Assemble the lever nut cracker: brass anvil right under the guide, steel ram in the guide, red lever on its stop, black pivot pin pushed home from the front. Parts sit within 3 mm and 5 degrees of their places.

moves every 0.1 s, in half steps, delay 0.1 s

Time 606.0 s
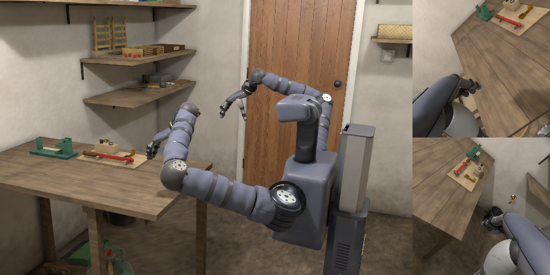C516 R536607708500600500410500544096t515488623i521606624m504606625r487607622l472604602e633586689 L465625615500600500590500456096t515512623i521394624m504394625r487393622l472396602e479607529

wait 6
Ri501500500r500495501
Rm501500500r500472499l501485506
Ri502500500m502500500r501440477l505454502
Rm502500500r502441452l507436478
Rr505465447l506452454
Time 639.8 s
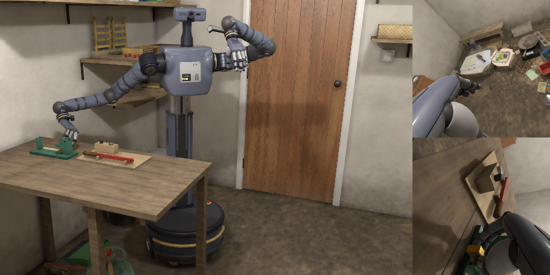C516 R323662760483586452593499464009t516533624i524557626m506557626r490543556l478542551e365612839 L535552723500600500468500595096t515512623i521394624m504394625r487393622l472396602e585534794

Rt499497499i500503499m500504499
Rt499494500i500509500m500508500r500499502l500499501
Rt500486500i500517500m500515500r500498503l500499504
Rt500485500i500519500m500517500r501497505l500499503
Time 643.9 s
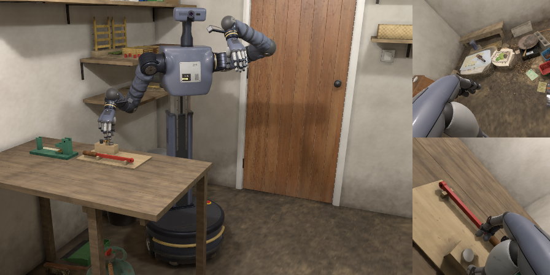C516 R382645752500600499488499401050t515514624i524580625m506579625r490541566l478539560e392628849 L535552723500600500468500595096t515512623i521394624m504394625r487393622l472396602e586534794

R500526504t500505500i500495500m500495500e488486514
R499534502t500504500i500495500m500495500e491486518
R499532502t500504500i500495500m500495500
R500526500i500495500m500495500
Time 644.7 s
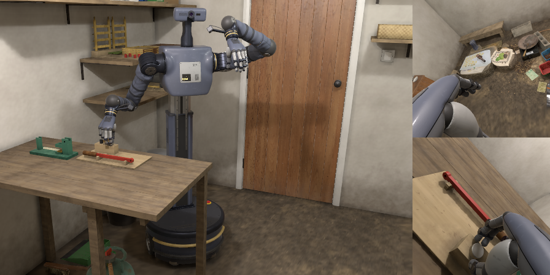C516 R382654752500600500488500401028t515523624i524567626m506567625r490540566l478539560e392626853 L535552723500600500468500595096t515512623i521394624m504394625r487393622l472396602e585534794

Rt500504500i500494500m500495500
Rt500504500i500494500m500495500
Rt500502499i500497499m500499499
Rt501510498i499494498m500496498r500500498l501500498
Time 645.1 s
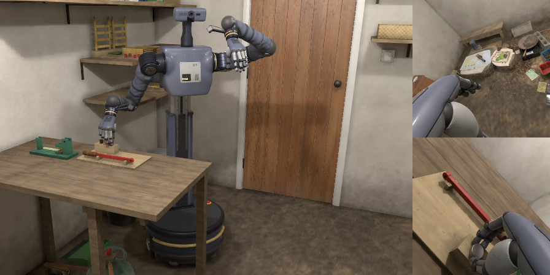C516 R382654752500600499488499401021t515526625i524562626m506562626r490540566l478539560e392626853 L535552723500600500468500595096t515512623i521394624m504394625r487393622l472396602e585534794

Rt502518495i498491496m500492496r500500497
Rt502522494i498489496m500490496l501500497
Rt502522493i498488496m499489496r500500497l501500497
R500492500r500500497
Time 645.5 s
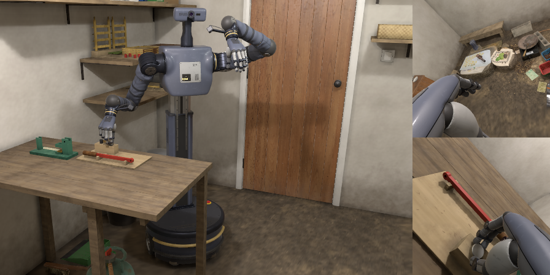C516 R382654752500600500488500401018t515528624i524561625m507561625r490540564l479539558e392626853 L535552723500600500468500595096t515512623i521394624m504394625r487393622l472396602e585534794

R500472500l501500498
R498452499r500500497l500500498
R496442498501502498500
R481438497m500489495r500501497l500500498
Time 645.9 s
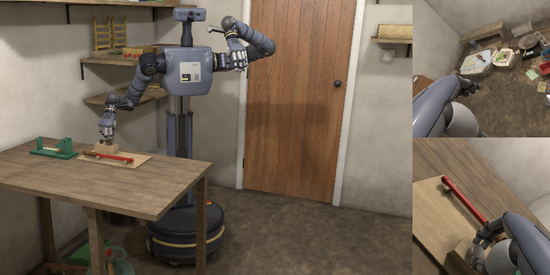C516 R382649752500600500488500401017t515529624i525561625m505561626r490540561l479539555e389625852 L535552723500600500468500595096t515512623i521394624m504394625r487393622l472396602e585534794

R454436497500504500500
R435438496500508500500
R424438495502510501500r500501498l500501499
R420438495502508501500
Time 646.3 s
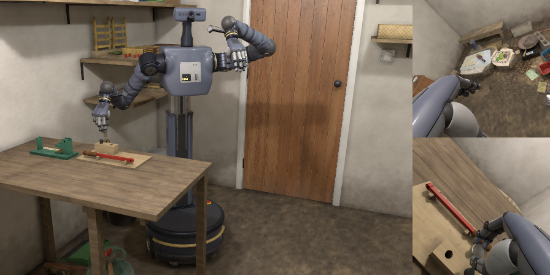C516 R373635751501600500484500401017t515529624i525561625m506561625r490541558l479539553e380622847 L535552723500600500468500595096t515512623i521394624m504394625r487393622l472396602e585534794

R420440495500508500500
R420440495500510500500r499501499l500501499
R420438495499510502500
R418444494499510502500
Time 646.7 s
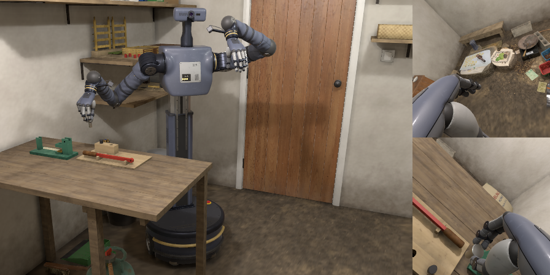C516 R355622750501600500477500403017t515529624i525561625m506561625r490542557l478540552e369616840 L535552723500600500468500595096t515512623i521394624m504394625r487393622l472396602e585534794

R413456494502510501500
R413480494502510501500
R420520495499508502500
R428556497499508502500
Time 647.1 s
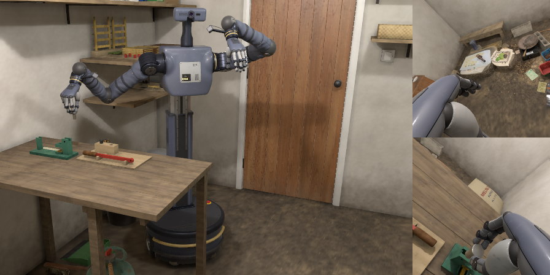C516 R336613748501600501470501405017t515529624i525561625m506561625r490542556l478541551e361609833 L535552723500600500468500595096t515512623i521394624m504394625r487393622l472396602e585534794

R443578498499508502500
R456588498499506502500
R461590498499504502500
R470580498499504502500
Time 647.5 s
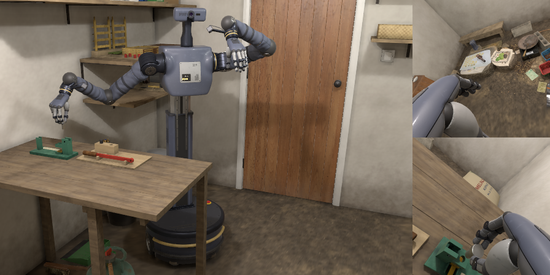C516 R322628747500600500465500406017t515529624i525561625m506561625r490542556l478541551e364612833 L535552723500600500468500595096t515512623i521394624m504394625r487393622l472396602e585534794

R484566501
R495546502
R499520502
hold
